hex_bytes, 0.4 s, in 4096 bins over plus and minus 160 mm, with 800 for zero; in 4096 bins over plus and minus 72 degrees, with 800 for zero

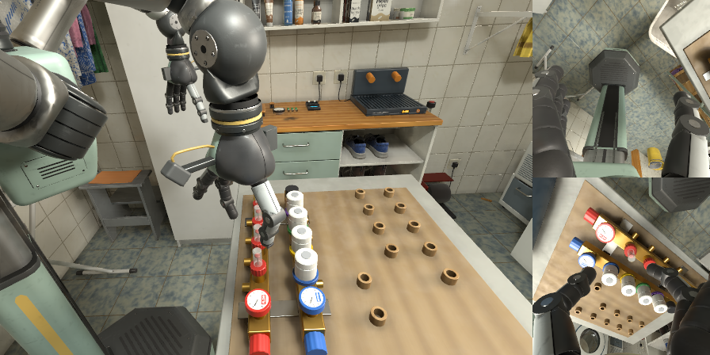R -38 259 304, 0 100 0, -67 0 75, 62, tips 0 -41 145, 23 102 129, 0 39 146, -23 100 132. L -241 243 792, 0 100 0, 72 0 -70, 126, tips 0 76 145, 23 -74 147, 0 -74 147, -23 -74 147. Base. Camera 482, -2 52 85, 100 4 0

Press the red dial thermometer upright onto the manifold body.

7E682E7A5800800800825800800800800800800800800800800800800800800800800800800000800800800800800800800800800800800800800800800
